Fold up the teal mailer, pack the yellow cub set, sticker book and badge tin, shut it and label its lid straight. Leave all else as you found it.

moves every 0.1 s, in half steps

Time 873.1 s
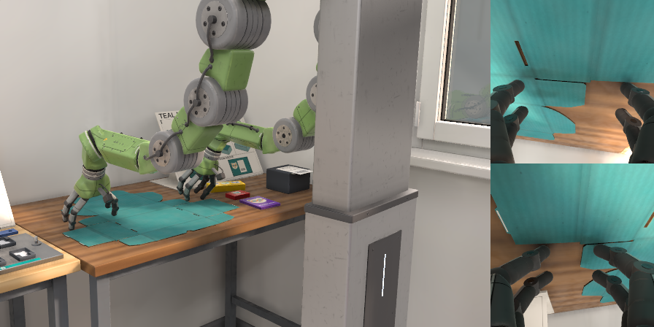C512 R459623711461590521433488427051t518466647i518534646m482534646r482466646e535561642 L391622645481590540424512436116t518566647i518434647m482434647r482566647e461560570

R524502477 L521498480
R530502472 L530500474
R538502465 L538500465
R549502455t501500500 L547500457
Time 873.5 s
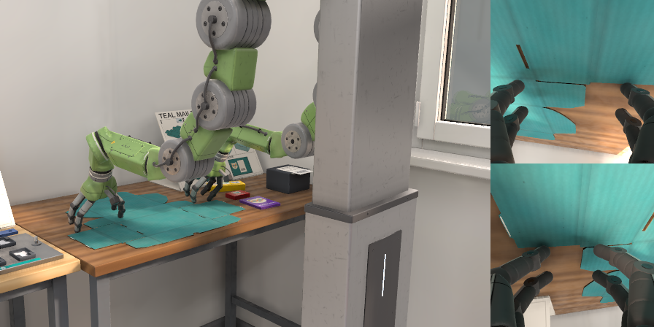C512 R465623705461590521433488427051t518466647i518534646m482534646r482466646e541564636 L398622639481590540424512436116t518566647i518434647m482434647r482566647e467564564

R554502450 L552500450
R555502445 L554500448
R553502446 L552500448
R549502447 L550500448
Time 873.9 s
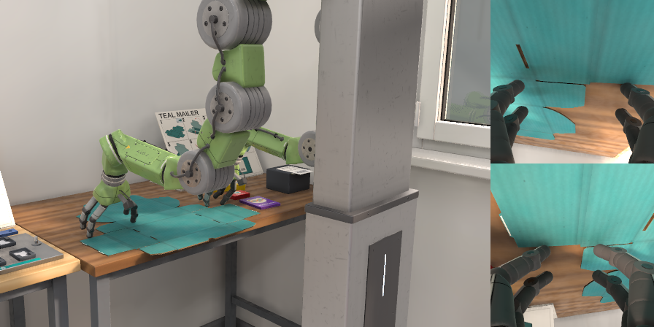C512 R475623696461590521433488427051t519467647i518534646m482534646r482466646e551567625 L407622630481590540424512436116t518566647i518434647m482434647r482566647e478568555

R546502451t500499500 L546500451
R541502456 L541500458
R536502461 L534500463
R529502468 L527500471
